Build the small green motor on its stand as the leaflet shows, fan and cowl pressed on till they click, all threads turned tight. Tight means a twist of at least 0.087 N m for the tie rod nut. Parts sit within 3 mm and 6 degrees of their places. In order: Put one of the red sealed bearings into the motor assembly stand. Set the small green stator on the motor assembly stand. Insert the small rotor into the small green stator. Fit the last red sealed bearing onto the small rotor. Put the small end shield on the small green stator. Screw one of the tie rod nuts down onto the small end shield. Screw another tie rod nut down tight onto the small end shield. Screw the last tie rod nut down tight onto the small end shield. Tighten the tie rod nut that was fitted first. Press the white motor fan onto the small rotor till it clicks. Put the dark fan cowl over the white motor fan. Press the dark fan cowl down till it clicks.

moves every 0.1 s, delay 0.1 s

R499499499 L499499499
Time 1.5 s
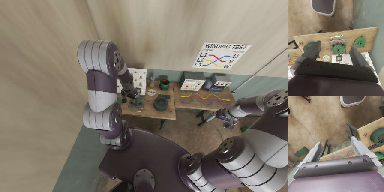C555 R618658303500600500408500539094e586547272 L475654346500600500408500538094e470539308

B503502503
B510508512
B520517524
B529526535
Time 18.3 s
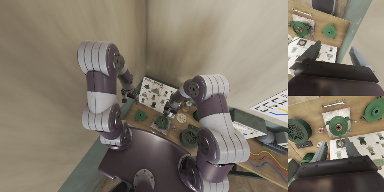C555 R551680330500600500413499549056e551560299 L476654346500600500408500538094e471539307

R553508512500505499500
R556509513500505499500
R558509512500504499500
R557509512500504499500
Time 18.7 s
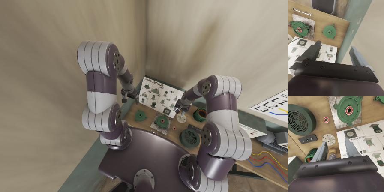C555 R573684335499600500417499555056e565565301 L475654345500600500408500538094e470539307

R556509512500505499500
R557509513501505499500
R557509513501505499500
R557509513500505499500
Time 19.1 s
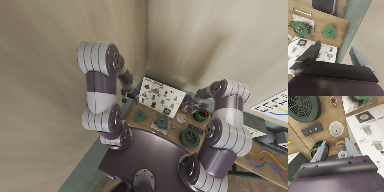C555 R598688341499600500421499561056e580573303 L475654345500600500408500538094e470539307

R557509513500504499500
R556510512501504498500
R550511511501504498500
R542513509501504499500
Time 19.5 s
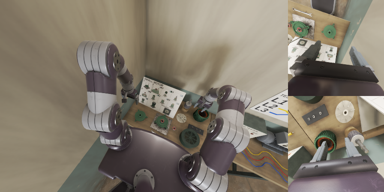C555 R622692347499600500425500566056e593586304 L475654345500600500408500538094e470539306

R528517506
R516521503500501499500
R507520502500501499500
R502516501
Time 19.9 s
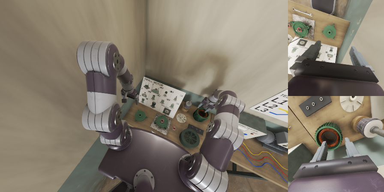C555 R633701349499600499427500569056e600600304 L475654345500600500408500538094e470539306

R500510499
R499506499
R499503499
hold
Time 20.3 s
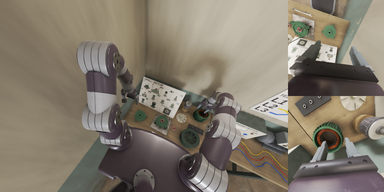C555 R634705349499600500427500569056e601606305 L475654345500600500408500538094e470539306

hold
hold
hold
R499499499
R498499499
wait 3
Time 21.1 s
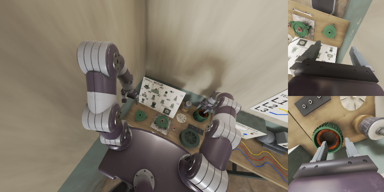C555 R633705349500600500427500569056e600606305 L475654345500600500408500538094e470539306

R503500496
R507501493
R514502487
R520503481
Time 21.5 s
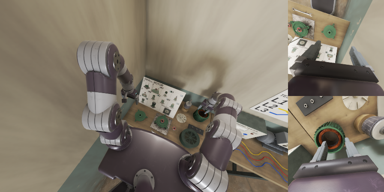C555 R636706347500600500428500569056e601606304 L475654345500600500408500538094e470539306

R523503478
R522503479
R516502485
R509502490
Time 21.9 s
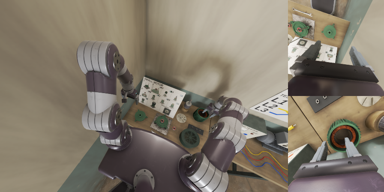C555 R645708339499600500427500569056e607607299 L475654345500600500408500538094e470539307

R503504495
R500509498
R499517500
R499525499
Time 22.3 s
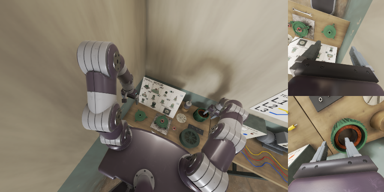C555 R647711337500600500427500569056e609610298 L475654345500600500408500538094e470539307

R499526499
R499522500501500499500
R499516500
R499510499
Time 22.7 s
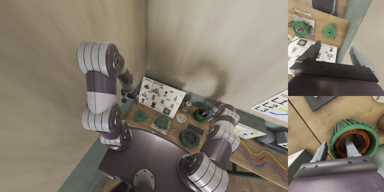C555 R647722337500600500427500569056e608622297 L475654345500600500408500538094e470539306

hold
hold
hold
R499499499500500500460
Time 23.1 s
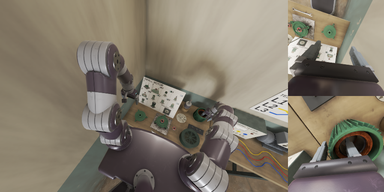C555 R647724337500600500427500569056e608625297 L475654345500600500408500538094e470539307

R499499499500500500460
R499499499500500500474
R499499500
hold
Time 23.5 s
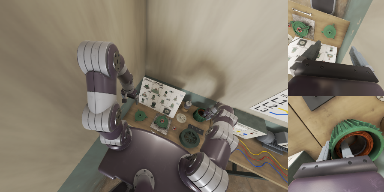C555 R647724337500600500428500569033e608625297 L475654345500600500408500538094e470539307

hold
hold
R499494500
R499487500
R499473500
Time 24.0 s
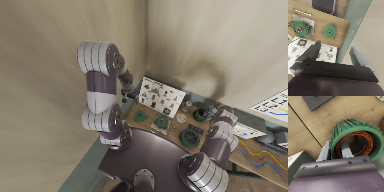C555 R647724337500600500428500569033e608625297 L475654345500600500408500538094e470539307

R498458500
R493446500503499501500
R487435498503499502500
R480436498502498502500
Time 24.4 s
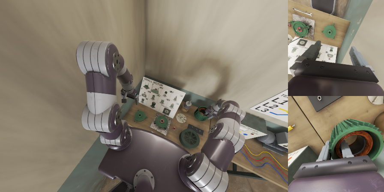C556 R645712336502600499427502568033e606609298 L474654345500600500408500538094e469539305

R474443499502497502500
R465455497502496503500
R460459496502495503500
R455466494502494503500
